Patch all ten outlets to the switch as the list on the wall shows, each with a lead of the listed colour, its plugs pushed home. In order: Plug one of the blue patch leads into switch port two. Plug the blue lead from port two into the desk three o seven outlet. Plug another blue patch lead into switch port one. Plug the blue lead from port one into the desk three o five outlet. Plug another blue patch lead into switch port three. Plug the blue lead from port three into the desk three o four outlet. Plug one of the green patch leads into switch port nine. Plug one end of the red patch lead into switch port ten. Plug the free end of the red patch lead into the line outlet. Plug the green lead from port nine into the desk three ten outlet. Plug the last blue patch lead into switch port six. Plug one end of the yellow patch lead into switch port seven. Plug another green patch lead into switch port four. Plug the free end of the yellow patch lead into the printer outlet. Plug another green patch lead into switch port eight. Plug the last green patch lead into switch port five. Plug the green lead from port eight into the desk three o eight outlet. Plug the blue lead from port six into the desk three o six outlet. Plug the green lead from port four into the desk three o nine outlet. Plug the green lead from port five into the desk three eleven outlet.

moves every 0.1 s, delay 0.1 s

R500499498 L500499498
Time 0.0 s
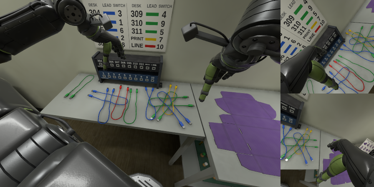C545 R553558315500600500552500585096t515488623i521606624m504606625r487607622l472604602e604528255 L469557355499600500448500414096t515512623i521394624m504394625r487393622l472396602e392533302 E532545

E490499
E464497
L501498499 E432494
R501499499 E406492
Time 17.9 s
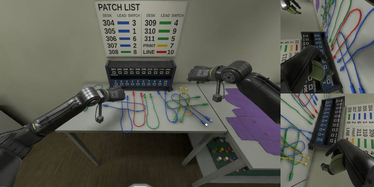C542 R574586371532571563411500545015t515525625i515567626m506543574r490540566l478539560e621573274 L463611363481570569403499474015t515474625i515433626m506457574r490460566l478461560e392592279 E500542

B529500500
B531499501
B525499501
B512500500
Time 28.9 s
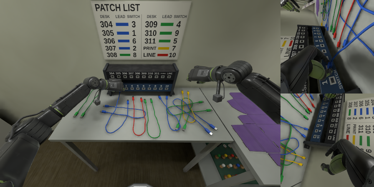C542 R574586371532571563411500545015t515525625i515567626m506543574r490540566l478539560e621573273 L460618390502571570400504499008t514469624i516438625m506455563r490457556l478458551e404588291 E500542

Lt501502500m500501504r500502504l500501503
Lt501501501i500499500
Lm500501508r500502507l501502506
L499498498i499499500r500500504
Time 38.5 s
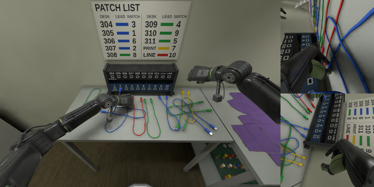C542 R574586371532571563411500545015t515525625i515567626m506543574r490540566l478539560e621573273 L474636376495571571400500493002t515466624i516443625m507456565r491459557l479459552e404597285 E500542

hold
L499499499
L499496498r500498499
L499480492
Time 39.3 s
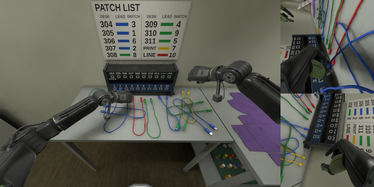C542 R574586371532571563411500545015t515525625i515567626m506543574r490540566l478539560e621573273 L474618370495571571400500493002t515466624i516443625m507455563r490457556l478458551e399591285 E500542

L505455498499501500500
L508455507499502500500
L510456514498502500500
L510462519498502500500
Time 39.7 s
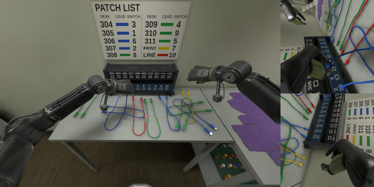C542 R574586371532571563411500545015t515525625i515567626m506543574r490540566l478539560e621573273 L477601372497572570400500495002t515466624i516443625m507455563r490457556l478458551e402582293 E500542

L509471522499502500500
L505488522
L501503520
L499505512
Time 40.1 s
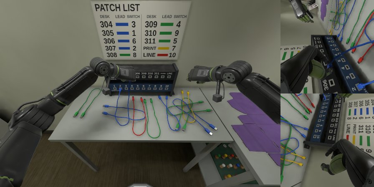C542 R574586371532571563411500545015t515525625i515567626m506543574r490540566l478539560e621573273 L480592381498573568400500497002t515466624i516443625m507455563r490457556l478458551e409578299 E500542

L499501503
hold
hold
hold
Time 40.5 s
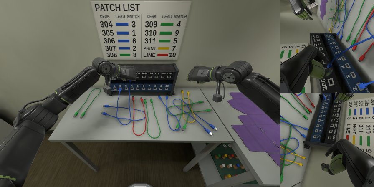C542 R574586371532571563411500545015t515525625i515567626m506543574r490540566l478539560e621573273 L480593384498573568400500497002t515466624i516443625m507455563r490457556l478458551e410578299 E500542

L500499504500500499500
L500499508500500498500t503484494i503515494
L500498507500500498500
L500498505t503484495i502514495
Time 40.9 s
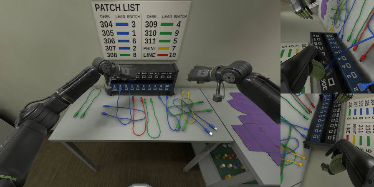C542 R574586371532571563411500545015t515525625i515567626m506543574r490540566l478539560e621573273 L480593386500573568400502497002t515466624i516443625m507455563r490457556l478458551e412578300 E500542

L500498504t502485495
L499499504
hold
hold
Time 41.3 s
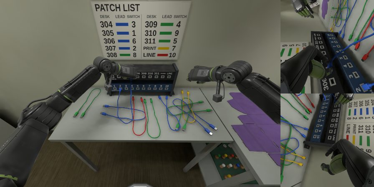C542 R574586371532571563411500545015t515525625i515567626m506543574r490540566l478539560e621573274 L480593388500573568400502498002t516466624i516442625m507455563r490457556l478458551e413578301 E500542

hold
L498500503
L498500505
L498500506
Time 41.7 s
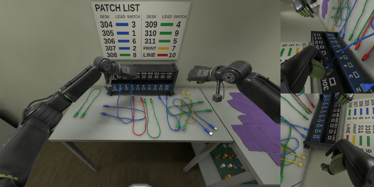C542 R574586371532571563411500545015t515525625i515567626m506543574r490540566l478539560e621573274 L481593389500573568400503498002t516465624i516442625m507455563r490457556l478458551e414577301 E500542

L498500505
L497499505
L497500506t499486496
hold
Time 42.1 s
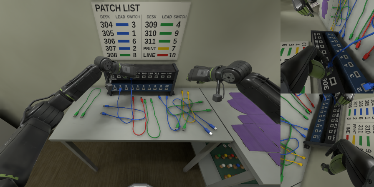C542 R574586371532571563411500545015t515525625i515567626m506543574r490540566l478539560e620573274 L480593390500573568400502498002t518465624i516442625m507455563r490457556l478458551e415577302 E500542

hold
hold
L497500505t498482493i503519492
L497500507t501469485i507531483m500500501r500500501l500500501
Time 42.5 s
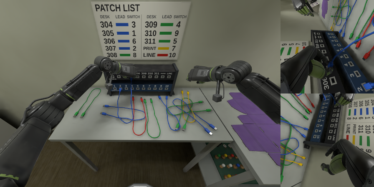C542 R574586371532571563411500545015t515525625i515567626m506543574r490540566l478539560e620573274 L481593391500573568400502498001t518465624i516442625m507455563r490457556l478458551e415577302 E500542

R499499500 L495500508t502459476i509540474
L494500509t502459476i509540473m500499500l500499500
L494500509i510541473m500500499r500500499l500500499
L494500509t501461477i509542472
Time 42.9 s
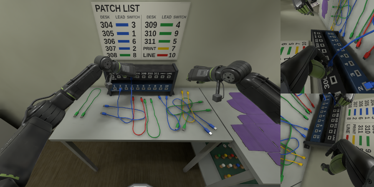C542 R574586372532571563411500545015t515525625i515567626m506543574r490540566l478539560e620573275 L480593392501574568400503498000t519462623i516441625m507455563r490457557l478458552e416577303 E500542

L497500509t503462477
L499500508
L501501508
L501501507
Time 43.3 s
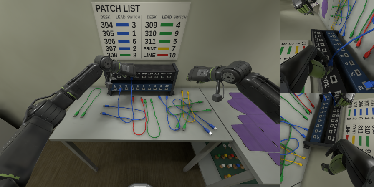C542 R574586372532571563411500545015t515525625i515567626m506543574r490540566l478539560e621573275 L480593393501574568400502498000t520462623i516441625m507455563r490457556l478458551e417576303 E500542

L500501503
L499501499
L499501498
hold
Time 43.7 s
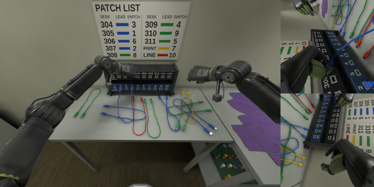C542 R574586372532571563411500545015t515525625i515567626m506543574r490540566l478539560e621573274 L480593391500573568400502498000t519462623i516440625m507455563r490457556l478458551e415577302 E500542

hold
hold
L500500499t502470485i507534482
L500499498t500489496i502513496
Lt500501500i500499500
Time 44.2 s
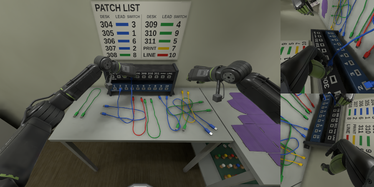C542 R574586371532571563411500545015t515525625i515567626m506543574r490540566l478539560e621573273 L480593391500573568400502498000t519462623i516440625m507455563r490457556l478458551e415577301 E500542

L500500497501500500500t500503500i500497500
L499500493503500501500t500503500i500496500
L499500487506500501500e487504493
L500501483508500501500
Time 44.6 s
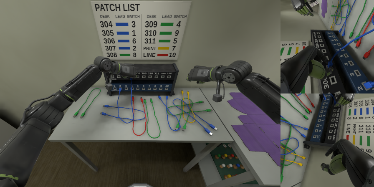C542 R574586371532571563411500545015t515525625i515567626m506543574r490540566l478539560e621573273 L480593388499570572400501498005t519466623i516436625m507455563r490457556l478458551e412578299 E500542

L500501483508501501500t500502500i500501500m500500502r500501502l500501501
L500500490t499503501i500501500m500501505r500502503
Lt498503501i499500500m500501506r500502506l501502505
Lt497503501m500500504r500501504l501502505
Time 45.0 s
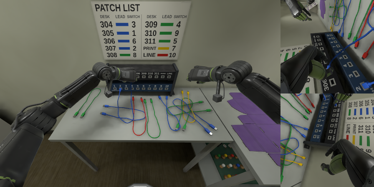C542 R574586371532571563411500545015t515525625i515567626m506543574r490540566l478539560e621573273 L481593385499564577400500498007t518468624i516437626m507456566r490459558l478459552e408580297 E500542

L499499499m500502504l501501503
Lt498496500i501505500m499500506r500500505l501500505
hold
Li501506500l500500503
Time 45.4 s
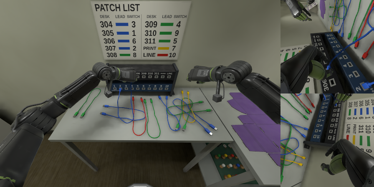C542 R574586371532571563411500545015t515525625i515567626m506543574r490540566l478539560e621573273 L480594384499564576400500498004t515467624i516439626m506457573r490460565l479461559e408580297 E500542

Lt500496500i500506500
Li500505500
Lt500497500i500504500
Lt500496500i500500499
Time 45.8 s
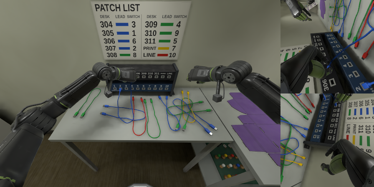C542 R574586371532571563411500545015t515525625i515567626m506543574r490540566l478539560e621573273 L480594384499564576400500498000t515464624i516444626m506456574r490460566l479461560e408580297 E500542

hold
Lt500496499i501508498
Lt501488495i503516495m500500497r500500498l500500498
Lt502481491i504524490r500500497l501500497
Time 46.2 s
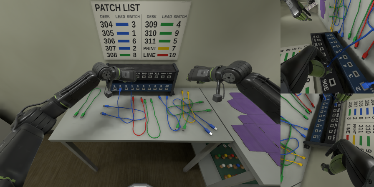C542 R574586371532571563411500545015t515525625i515567626m506543574r490540566l478539560e621573273 L480594384499564576400500498000t515462624i516444626m506456574r490460566l479461559e408580297 E500542

Lt502478491i504524489m500500497
Lm501500497r500500497l501499497
L499499503t501482493i502520491m501500497r500500497
L498499507t500488496i501513495m500500497l500500498
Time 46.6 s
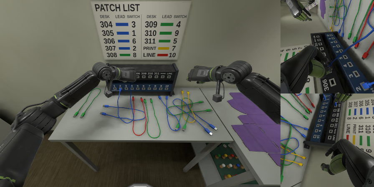C542 R574586371532571563411500545015t515525625i515567626m506543574r490540566l478539560e621573273 L480593385499564576400500499000t516462624i518447626m506456570r490460562l479460556e408580297 E500542

L498499510t500490497i501512496m500500497r500500497l500500498
L498499512t500487495i501515494m500500497l500500498
L497500512501499500500t499485495i502517493m500500497r499499497l500499498
Lt499483493i503519491m500500497l500499498
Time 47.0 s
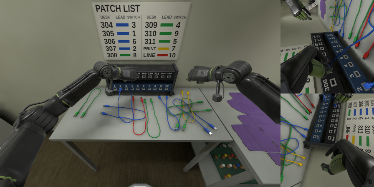C542 R574586372532571563411500545015t515525625i515567626m506543574r490540566l478539560e620573275 L481593387499565576400500499000t519462624i517447626m506456566r491460559l479460553e410580300 E500542

Lt499481493i503521491
Lt498486495i502514494m500499499r500499499l500499499
Lt497492498i501508497m500499501r500499500l500500501
Lt497493498i501507498m500500503r500500502l500500502
Lm500501504r500500503l501501503
hold
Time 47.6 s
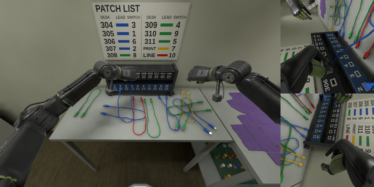C542 R574586372532571563411500545015t515525625i515567626m506543574r490540566l478539560e620573275 L481593387499565576400500499000t518463624i517448625m506456566r490458558l478459553e410580300 E500542

hold
Lm500500502r500500502l500500501
hold
L496502510
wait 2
